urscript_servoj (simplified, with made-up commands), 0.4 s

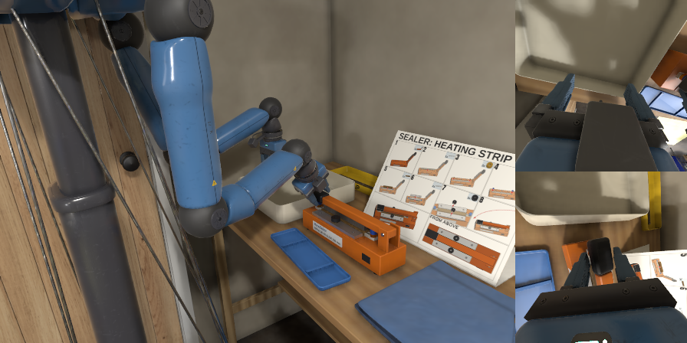R joints -16 -8 110 7 -64 103, 500 -67 893, 57 28 -78, 82 -5 58, 44. L joints -12 10 103 0 -113 12, 478 134 913, 0 0 -100, 0 -100 0, 94. Torso joints 733. Base. Camera -166 -844 1347, 48 81 -34, 84 -53 -8
right: servoj([-0.2863, -0.1317, 1.9260, 0.1165, -1.1235, 1.8062])
right: rq_move(135)
left: servoj([-0.2028, 0.1752, 1.7968, -0.0002, -1.9722, 0.2026])
left: rq_move(0)
set_torso([0.733])
set_base([0.000, 0.000, 0.0000])

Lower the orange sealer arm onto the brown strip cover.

right: servoj([-0.2863, -0.1230, 1.9128, 0.1122, -1.1282, 1.8058])
right: rq_move(97)
left: servoj([-0.2026, 0.1773, 1.7927, 0.0000, -1.9712, 0.2025])
set_base([0.000, 0.000, -0.0001])
